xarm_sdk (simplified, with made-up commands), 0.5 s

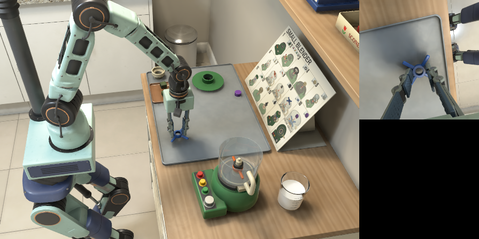R 402 25 50, -1 0 -100, -100 -7 1, 33. Base. Camera 246 -964 1080, 12 71 -70, 99 -16 0
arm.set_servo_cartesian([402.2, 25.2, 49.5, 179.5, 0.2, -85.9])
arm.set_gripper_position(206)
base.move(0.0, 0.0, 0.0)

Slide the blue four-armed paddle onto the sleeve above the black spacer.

arm.set_servo_cartesian([439.3, -42.6, 155.1, 179.9, 0.3, -74.1])
arm.set_gripper_position(0)
base.move(-0.1, 0.2, 0.0)
